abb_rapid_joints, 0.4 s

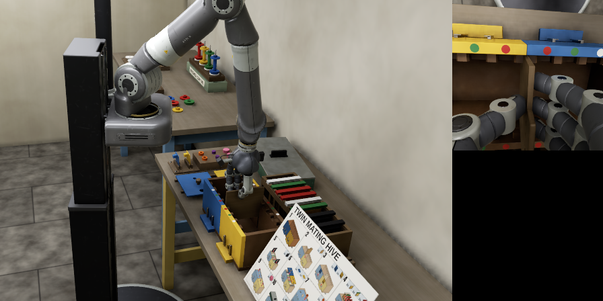R joints 26 38 15 135 -22 14 -104, 403 -45 183, -3 10 -99, -26 96 11, 0, tips 0 -13 175, 30 11 178, 0 11 178, -30 11 178. Torso joints 931. Base. Camera 156 -1560 1083, 11 89 -44, 99 -9 6
MoveAbsJ [26.3,38.2,14.9,134.8,-22.3,13.7,-104.1], vmax, fine, tool0;
g_MoveTo 0.3;
Set_thumb [0.0,-12.5,175.4];
Set_index [30.3,11.1,177.7];
Set_middle [0.0,11.1,177.7];
Set_ring [-30.3,11.2,177.7];
Set_torso [930.9];
Set_base [0.0,0.0,0.0];

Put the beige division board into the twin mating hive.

MoveAbsJ [22.1,45.5,10.2,132.6,-22.5,6.7,-100.6], vmax, fine, tool0;
g_MoveTo 0.0;
Set_thumb [0.0,4.5,167.4];
Set_index [30.3,1.9,174.0];
Set_middle [0.0,1.9,174.0];
Set_ring [-30.3,1.9,174.0];
